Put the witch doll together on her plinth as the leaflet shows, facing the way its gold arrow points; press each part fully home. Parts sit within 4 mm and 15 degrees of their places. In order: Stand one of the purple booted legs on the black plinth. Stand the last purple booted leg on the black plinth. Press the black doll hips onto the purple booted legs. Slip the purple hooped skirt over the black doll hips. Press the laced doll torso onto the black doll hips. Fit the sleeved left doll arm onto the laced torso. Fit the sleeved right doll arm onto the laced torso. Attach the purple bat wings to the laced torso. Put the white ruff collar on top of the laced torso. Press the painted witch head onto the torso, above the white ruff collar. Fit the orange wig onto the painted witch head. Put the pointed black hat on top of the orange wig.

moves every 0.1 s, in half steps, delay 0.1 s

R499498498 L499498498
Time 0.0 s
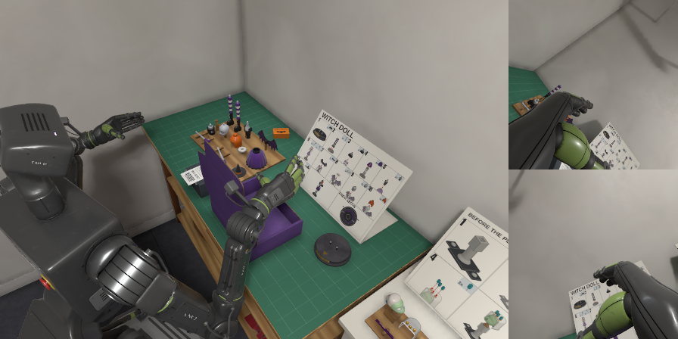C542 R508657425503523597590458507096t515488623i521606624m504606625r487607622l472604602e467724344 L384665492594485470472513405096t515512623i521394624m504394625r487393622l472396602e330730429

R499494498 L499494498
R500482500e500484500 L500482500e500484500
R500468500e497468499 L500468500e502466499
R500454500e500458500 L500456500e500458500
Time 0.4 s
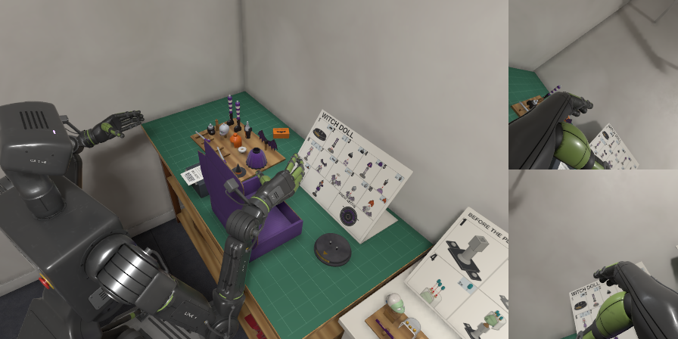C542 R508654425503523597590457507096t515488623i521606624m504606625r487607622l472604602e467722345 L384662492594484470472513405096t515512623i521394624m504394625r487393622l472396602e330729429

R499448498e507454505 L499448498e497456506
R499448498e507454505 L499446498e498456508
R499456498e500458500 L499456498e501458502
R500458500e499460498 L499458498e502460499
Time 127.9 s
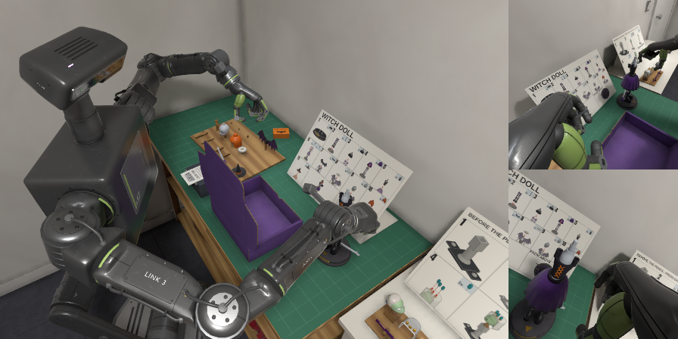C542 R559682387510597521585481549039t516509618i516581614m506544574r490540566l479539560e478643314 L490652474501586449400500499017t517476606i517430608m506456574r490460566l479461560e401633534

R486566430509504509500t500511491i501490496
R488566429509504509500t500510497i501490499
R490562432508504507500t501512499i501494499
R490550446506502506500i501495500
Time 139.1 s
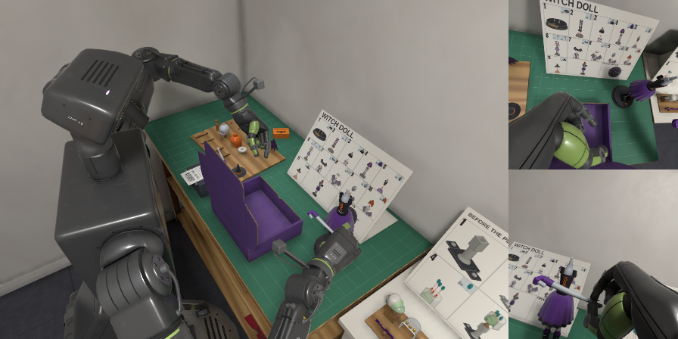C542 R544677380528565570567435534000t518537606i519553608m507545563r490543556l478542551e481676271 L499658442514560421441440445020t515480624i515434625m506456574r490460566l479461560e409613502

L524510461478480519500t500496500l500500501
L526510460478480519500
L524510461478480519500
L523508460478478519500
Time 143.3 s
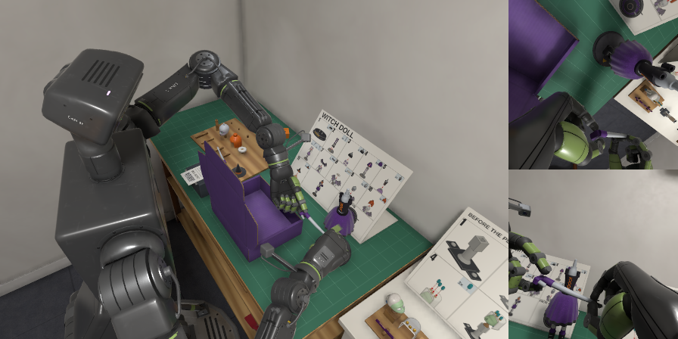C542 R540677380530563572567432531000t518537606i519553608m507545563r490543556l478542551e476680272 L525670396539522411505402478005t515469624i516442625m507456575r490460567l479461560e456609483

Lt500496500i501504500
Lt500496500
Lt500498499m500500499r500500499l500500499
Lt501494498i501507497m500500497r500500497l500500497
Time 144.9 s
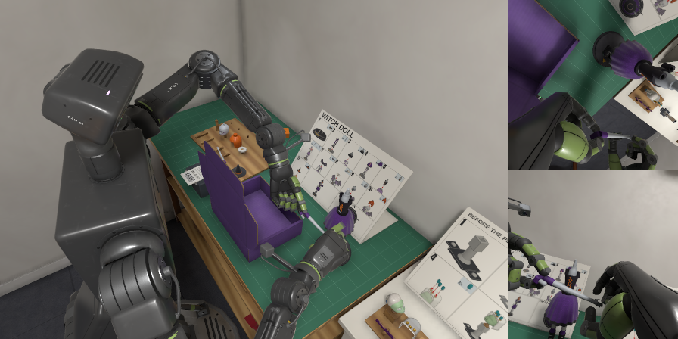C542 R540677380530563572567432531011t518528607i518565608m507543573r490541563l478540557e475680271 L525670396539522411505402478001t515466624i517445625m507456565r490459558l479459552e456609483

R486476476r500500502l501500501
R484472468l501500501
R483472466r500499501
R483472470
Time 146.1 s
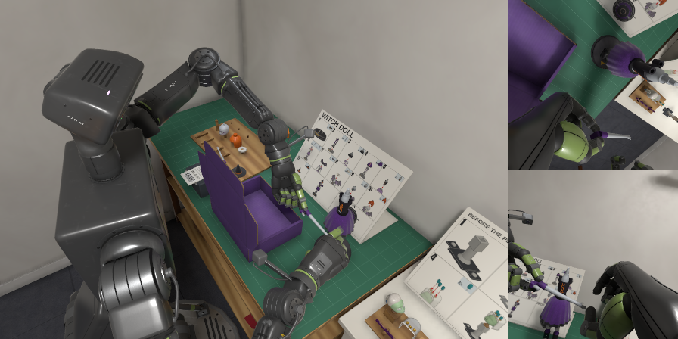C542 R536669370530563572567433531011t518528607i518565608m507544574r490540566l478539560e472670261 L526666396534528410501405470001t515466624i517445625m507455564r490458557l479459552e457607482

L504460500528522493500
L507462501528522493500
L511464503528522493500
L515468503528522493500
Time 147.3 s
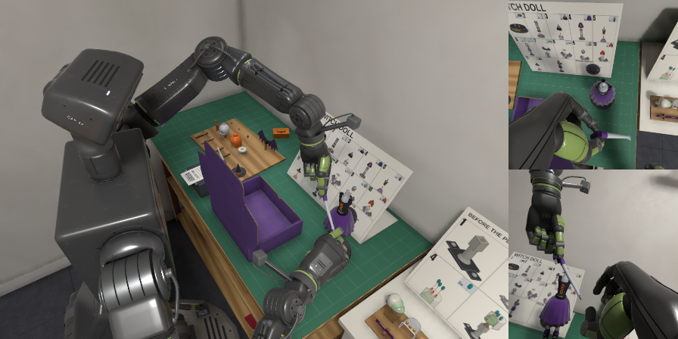C542 R536669370530563572567433531011t518528607i518565608m507544574r490540566l478539560e472670261 L538653399501580440461445426001t515466624i517445625m507455564r490458557l479459552e467590458

L533496507527522492500
L533498507530522492500
L533498507530522492500
L533496507528522493500
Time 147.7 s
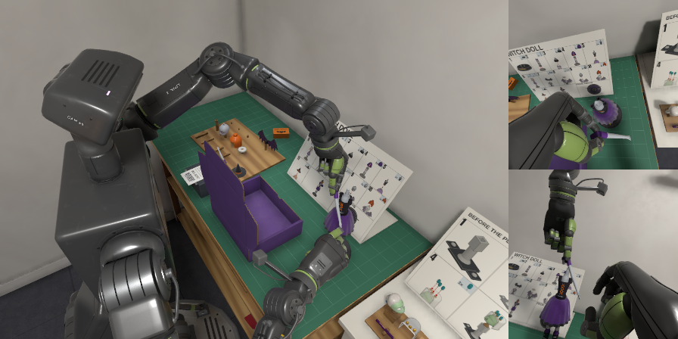C542 R536669370530563572567433531011t518528607i518565608m507544574r490540566l478539560e472670261 L546653401497591459445464424001t515466624i517445625m507455564r490458557l479459552e471590449

L535496506527522492500
L533498507529522491500e518516462
L533498507530522492500e520530470
L532498505528522493500e523538476
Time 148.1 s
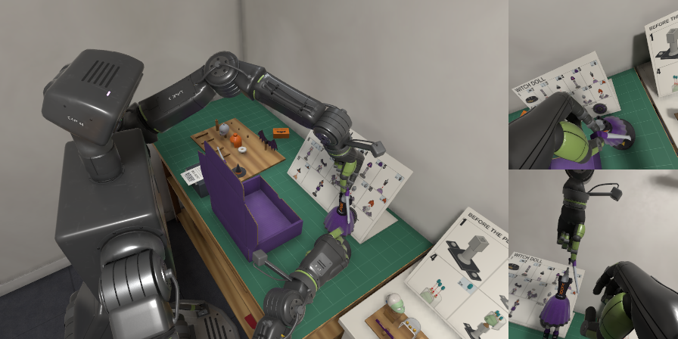C542 R536669370530563572567433531011t518528607i518565608m507544574r490540566l478539560e472671261 L554653403497598481431484429001t515466624i517445625m507455564r490458557l479459552e475592440

L531512506526520493500e521540479
L526528506521516493500e518540483
L514542501513510495500e517542493
L504542503e514540504
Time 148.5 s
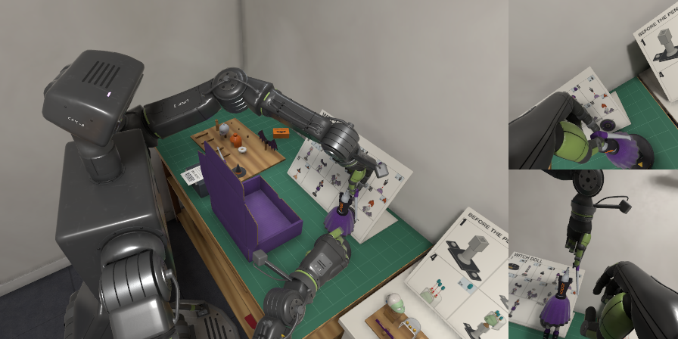C542 R536669370530563572567433531011t518528607i518565608m507544574r490540566l478539560e472671261 L562657405499600500422499438001t515466624i517445625m507455564r490458557l479459552e479601436

L497526502e507526505
hold
L497496502
hold
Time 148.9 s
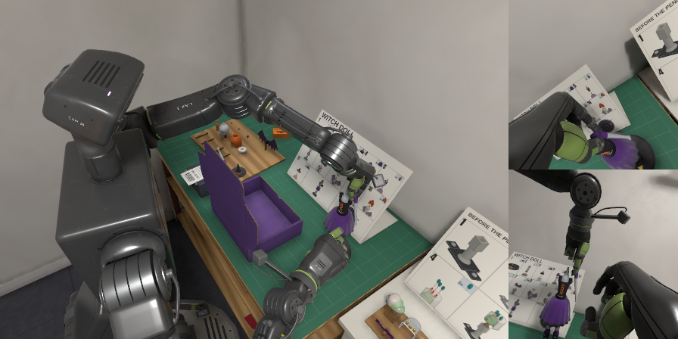C542 R536669370530563572567433531011t518528607i518565608m507544574r490540566l478539560e472671261 L562662405500600500421500438001t515466624i517445625m507455564r490458557l479459552e481606437

Lt502492498
hold
L497500502500502500500
L496502500502506499500
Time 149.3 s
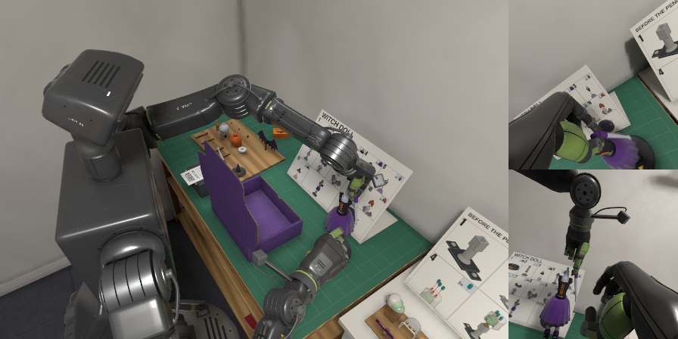C542 R536669370530563572567433531011t518528607i518565608m507544574r490540566l478539560e472671261 L562662405500600500421500438001t516466624i517444625m507455564r490458557l479459552e481606437

L494504501503508498500e501514511
L495506503502506499500
L497510502
L498512501e504520503
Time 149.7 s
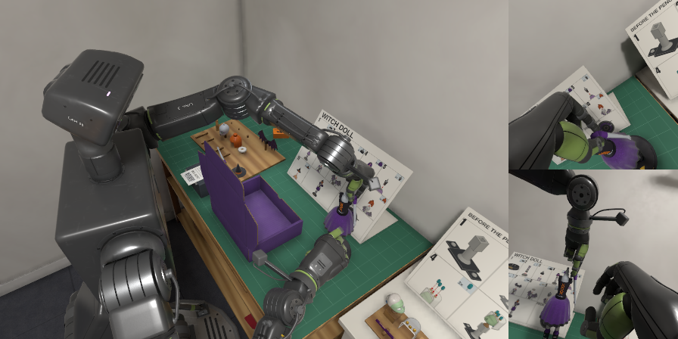C542 R536669370530563572567433531011t518528607i518565608m507544574r490540566l478539560e472671261 L562664405500600502419501442001t516466624i517444625m507455564r490458557l479459552e481608439

L497508499e504522503
L497504502
hold
hold
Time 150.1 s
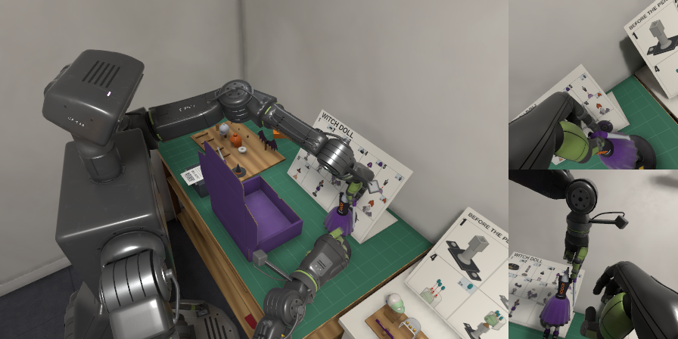C542 R536669370530563572567433531011t518528607i518565608m507544574r490540566l478539560e472671261 L562666405500600502418501442001t516466624i517444625m507455564r490458557l479459552e482611440

hold
hold
L497502502
L497504502t500494499i500505499e503512501
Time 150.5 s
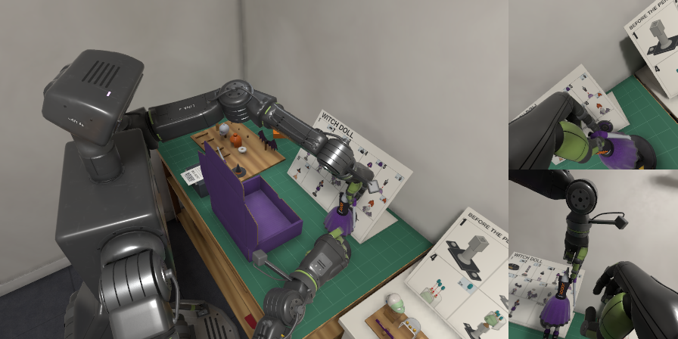C542 R536669370530563572567433531011t518528607i518565608m507544574r490540566l478539560e472671261 L562666405500600502419501442001t516466624i517444625m507455564r490458557l479459552e482611440

Lt500498500i500502500e503514501
Lt500501500i500499500
L497500502t500504500i500497500
Lt500505499i500495499
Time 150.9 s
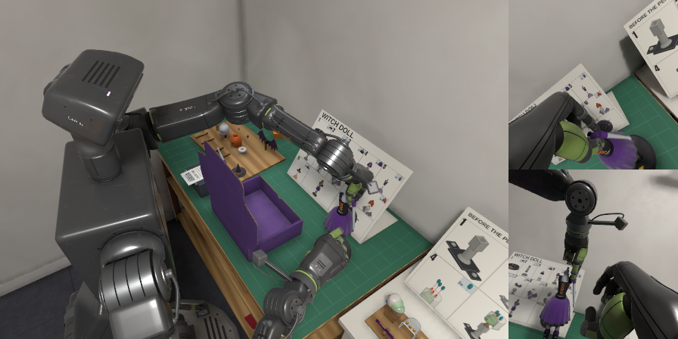C542 R536669370530563572567433531011t518528607i518565608m507544574r490540566l478539560e472671261 L562667405500600502418501442003t516467625i516443626m507455564r490458557l479459552e482612440

Lt500506499i499492499m500500502r500501504l500501503
Lt500502500i499494500m500503505l500501504
Lm500501504l500501503
L497496499r500500502l500500502
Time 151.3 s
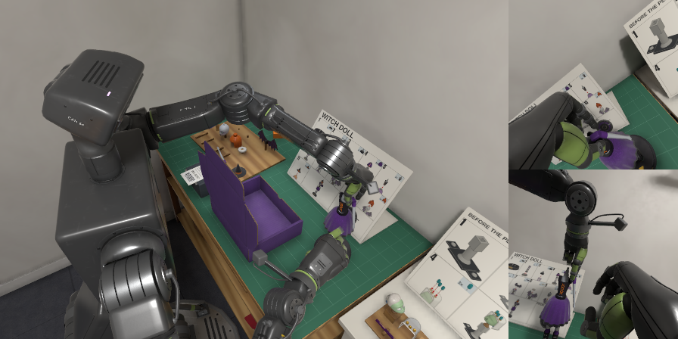C542 R536669370530563572567433531011t518528607i518565608m507544574r490540566l478539560e472671261 L562667405500600502419501442011t515472624i515435625m507457568r490459561l478460555e482612440

L497486502m500500502r500500502l500500502
L495476503m500500502r500500502
L491476508m500500502r500500502l501500502e497502511
L487480510m500500502r500500502e497506515
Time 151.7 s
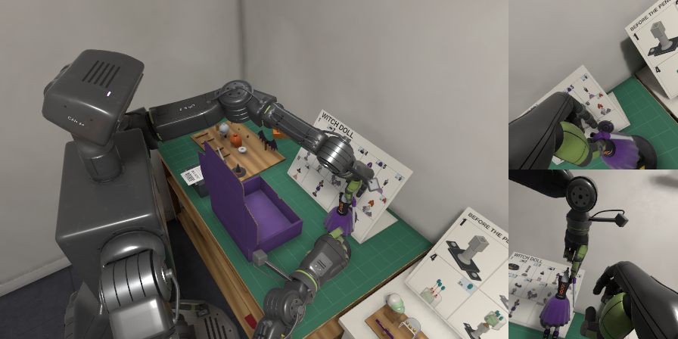C542 R536669370530563572567433531011t518528607i518565608m507544574r490540566l478539560e472671261 L561664405501600502418502442011t516471624i515435626m507457570r490459563l478460557e482611440

L491490508m499500502
Lm499500502r500501501l500500501
Lm500500502r500501501
Lm500500502l500501501
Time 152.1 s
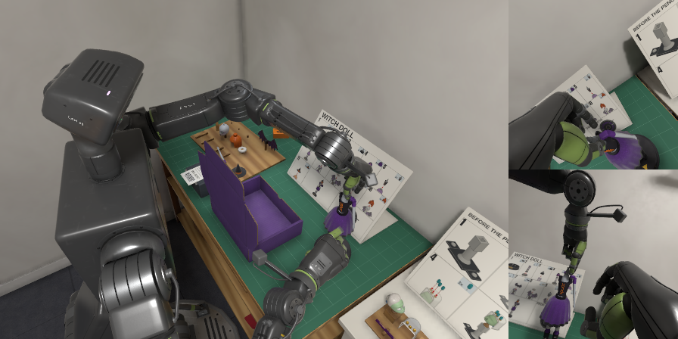C542 R536669370530563572567433531011t518528607i518565608m507544574r490540566l478539560e472671261 L560662406500600502419501442010t516471624i515435626m506457572r490459565l478460559e481612443

Lt499495500i500506500m500499502
L497496502
Lt500495500i501507500
Lt500496500
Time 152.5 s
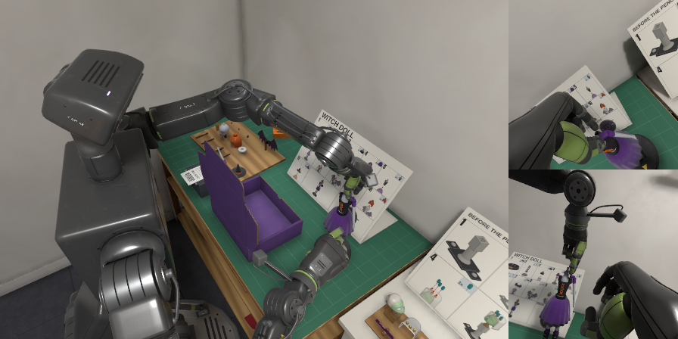C542 R536669370530563572567433531011t518528607i518565608m507544574r490540566l478539560e472671261 L560662406500600502418501442004t515467624i515440626m506456574r490460566l478461560e481612443

Lt500498500
Lt501492498i502510497m500500499l501500499
Lt500498500i500501500m500500499l501500500
L497500502t501494498i501506498l500499499
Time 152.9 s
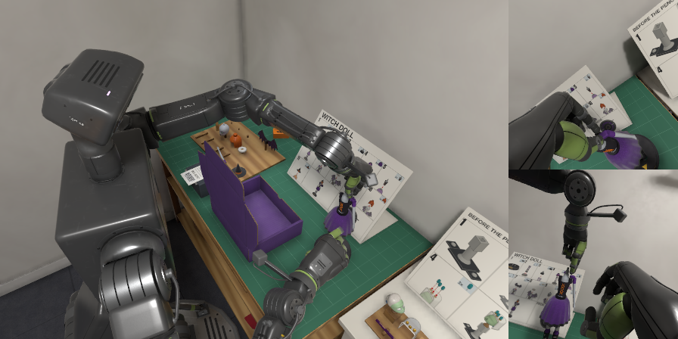C542 R536669370530563572567433531011t518528607i518565608m507544574r490540566l478539560e472671261 L560662406500600502419501442000t516462624i517448625m506456574r490460566l479461559e481612443

L497502502t500501501i499496501m500500501l500499500e503516501
L497504502e503518501
L496506500t499502501l500500501e501518502
L496506500
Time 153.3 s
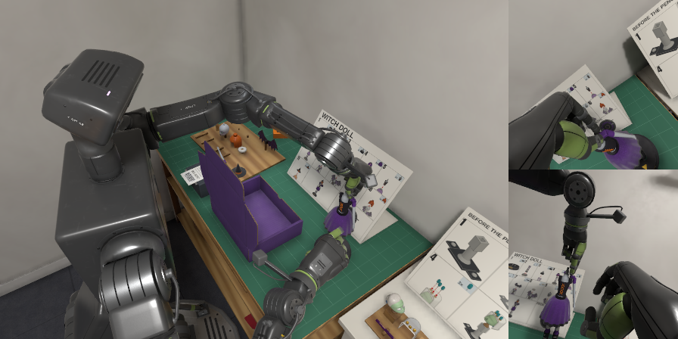C542 R536669370530563572567433531011t518528607i518565608m507544574r490540566l478539560e472671261 L560663406501600502418502442000t515462624i516444625m506456575r490460566l479460559e482614443

L497506502
L497508502
L497510502
L497512502
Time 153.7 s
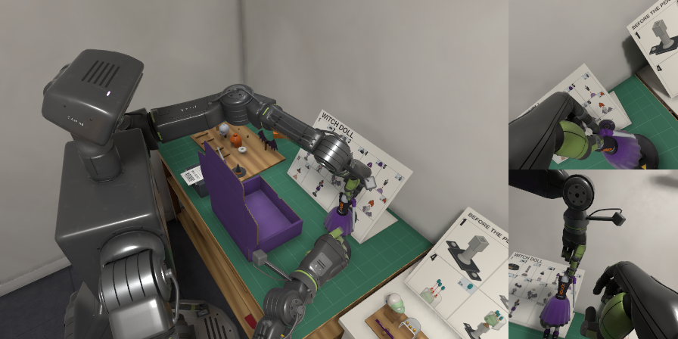C542 R536669370530563572567432531011t518528607i518565608m507544574r490540566l478539560e472671261 L560664406501600502419502442000t515462624i516444626m506456575r490460566l478461560e482616444

L497514502
L497514502
hold
hold
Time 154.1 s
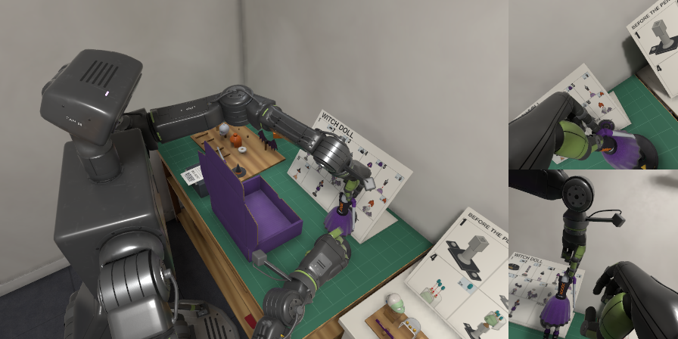C542 R536669370530563572567432531011t518528607i518565608m507544574r490540566l478539560e472671261 L560665406501600502419502442000t515463625i516442626m506456575r490460566l478461560e482616444

hold
Lt501498499i500503499
hold
L497500502t501497499i500503499
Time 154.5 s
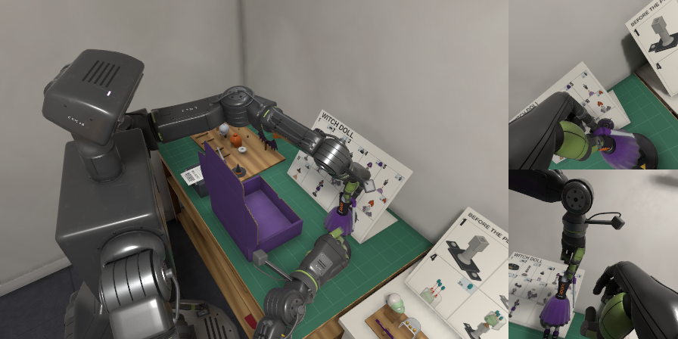C542 R536669370530563572567433531011t518528607i518565608m507544574r490540566l478539560e472671261 L560667406500600502418501442001t515465625i516442626m506456575r490460566l478461560e482617444

L498502501t501496499i500504499
L498504501
L497506502t501495499
Li500504499
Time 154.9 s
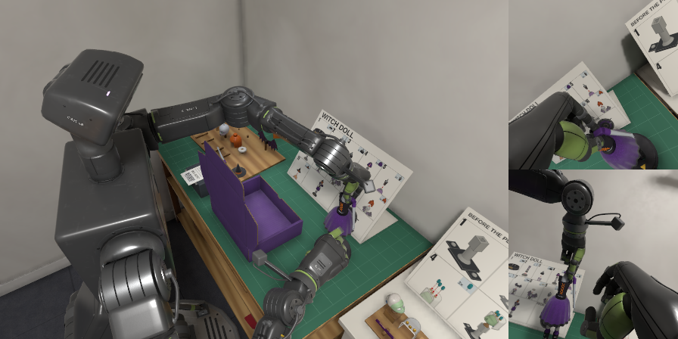C542 R536669370530563572567433531011t518528607i518565608m507544574r490540566l478539560e472671261 L560667406501600502419502442001t515465625i516442626m506456575r490460566l478461560e482617444

hold
Lt501494499
Lm500501500
Li500505499
L497502502t501493498i500505498
L497500502
L497496502t501492498
L496494500
Lt501492498i501506498
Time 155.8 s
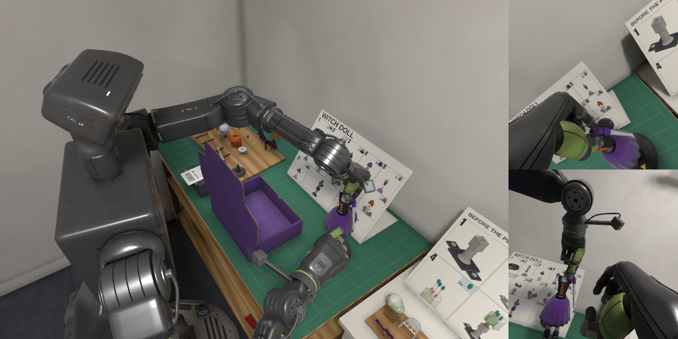C542 R536669370530563572567433531011t518528607i518565608m507544574r490540566l478539560e472671261 L560667406500600502418501442000t515464625i516442626m506457574r490460566l478461560e482617444

hold
Lt501492498
Li501507498
Li501508498
Lm500499500
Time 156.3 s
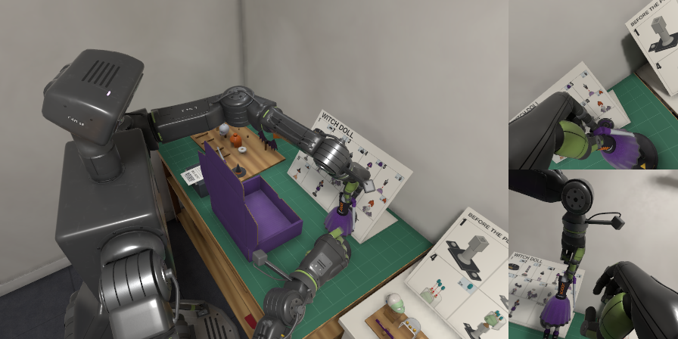C542 R536669370530563572567433531011t518528607i518565608m507544574r490540566l478539560e472671261 L560667406500600502418501442000t515463625i516442626m506457574r490460566l478461560e482617444

Lt501492497
L497496504i501509497
hold
L497496502
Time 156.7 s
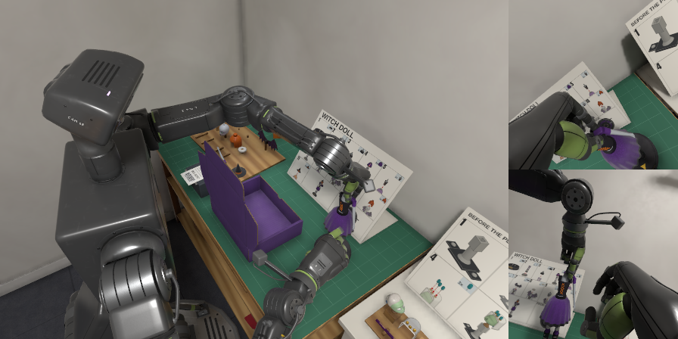C542 R536669370530563572567433531011t518528607i518565608m507544574r490540566l478539560e472671261 L560667406500600502418501442000t515463624i516442626m506456574r490460566l478461560e482617444

Li501509497
Lt501491497
Lt501501498i500500498
L498500501t501502498i500498498
Lt501503498i500497498
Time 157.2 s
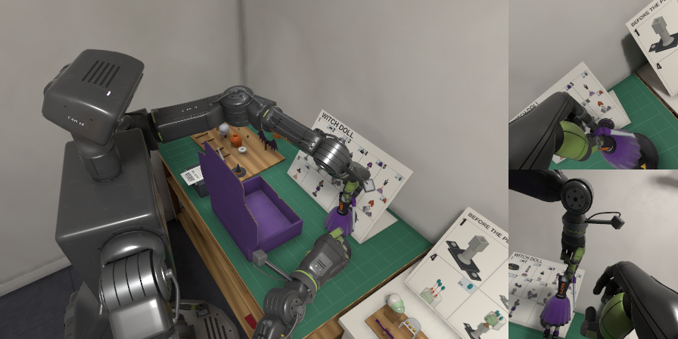C542 R536669370530563572567433531011t518528607i518565608m507544574r490540566l478539560e472671261 L560667406500600502418501442000t515464624i516442625m506456574r490460566l478461560e482617444

Lt500503499i499496499
L496490500t500504501i499495501
L496474500t499504502i499495502
L497460502
